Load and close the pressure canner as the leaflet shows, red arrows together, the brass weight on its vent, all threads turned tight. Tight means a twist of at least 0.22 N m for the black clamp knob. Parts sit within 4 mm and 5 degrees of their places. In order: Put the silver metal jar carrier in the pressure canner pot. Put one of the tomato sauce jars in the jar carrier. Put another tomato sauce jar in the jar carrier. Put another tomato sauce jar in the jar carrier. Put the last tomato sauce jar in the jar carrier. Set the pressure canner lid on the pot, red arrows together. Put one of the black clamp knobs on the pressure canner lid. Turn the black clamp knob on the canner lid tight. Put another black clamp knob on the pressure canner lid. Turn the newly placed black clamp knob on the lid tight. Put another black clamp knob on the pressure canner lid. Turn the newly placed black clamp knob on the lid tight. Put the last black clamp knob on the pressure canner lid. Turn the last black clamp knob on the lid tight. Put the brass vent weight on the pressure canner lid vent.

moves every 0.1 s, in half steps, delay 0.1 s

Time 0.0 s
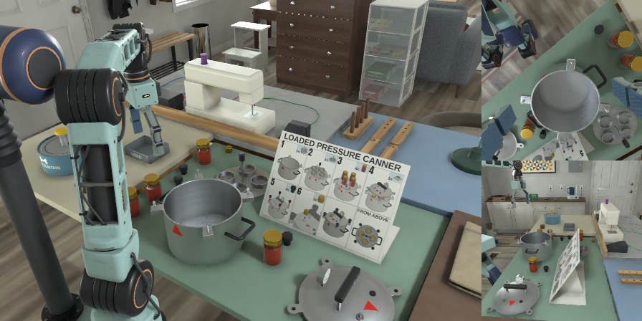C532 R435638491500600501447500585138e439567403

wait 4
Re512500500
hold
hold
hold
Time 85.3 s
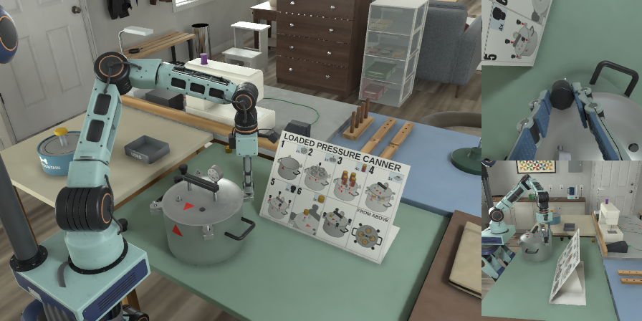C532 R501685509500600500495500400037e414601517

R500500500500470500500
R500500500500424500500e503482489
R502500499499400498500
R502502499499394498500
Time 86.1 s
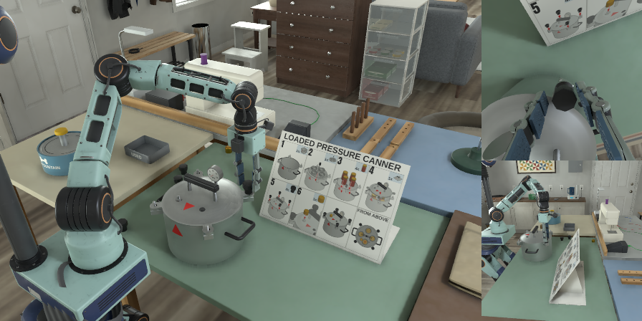C532 R501685510501600501583500444047e414599515

R502498499499394498500
R500500500499394498500e510468466
R500500500500394500500
R499500498498396501500
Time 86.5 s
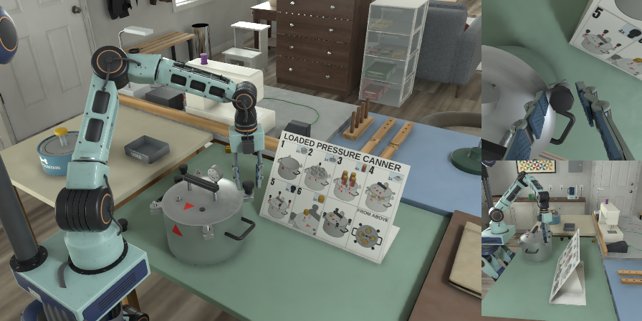C532 R501685510501600500598499520047e416591507

R502500499499394498500
R500500500499394498500e512472465
R499500498500394500500
R500500500500396500500
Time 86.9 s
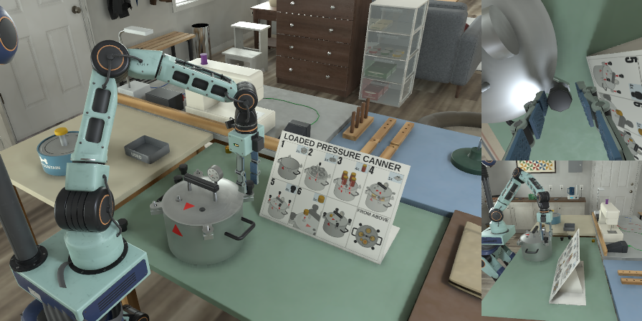C532 R501685510501600500554499584047e419584499

R500500500500394500500e513482467
R498500501499394498500
R498500501499394498500
R499498498500394500500
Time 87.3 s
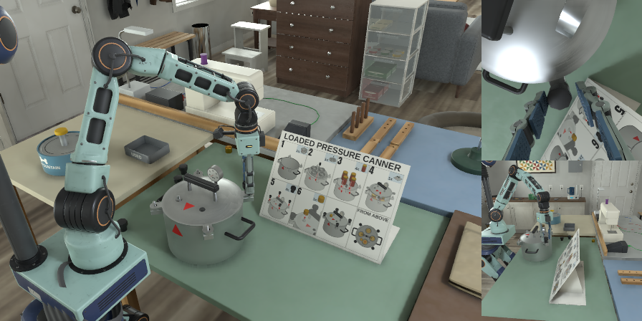C532 R501685510501600500479500598047e422580492

R500500500500392500500
R500500500500392500500e513492479
R499500498500394500500
R499500498499394498500
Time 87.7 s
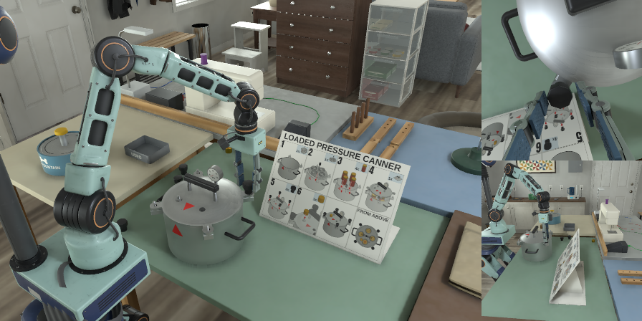C532 R501685510501600501415500553047e425577485

R501500497499396498500
R500500500500396500500
R500500500500394500500
R500500500500394500500
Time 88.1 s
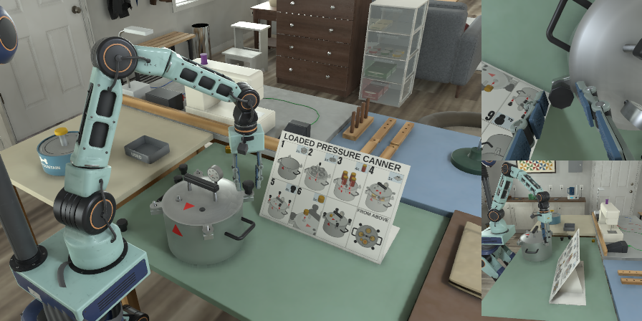C532 R501685510501600500401501486047e428575480

R500500500499396498500e507498489
R502500499499392498500
R499500498500394500500
R501500497500398500477
